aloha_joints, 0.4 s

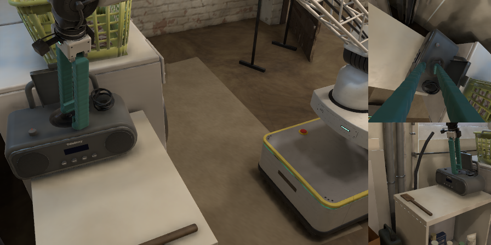R joints -6 50 48 158 -77 -9, 1187 -42 179, 12 -36 -93, 30 -88 38, 40. Torso joints 192. Camera 1189 806 738, -30 -73 -61, -92 39 -2
[-0.096, 0.871, 0.843, 2.755, -1.352, -0.163, 0.21, 0.192]

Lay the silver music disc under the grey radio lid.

[-0.118, 0.855, 0.847, 2.717, -1.364, -0.140, 0.27, 0.192]
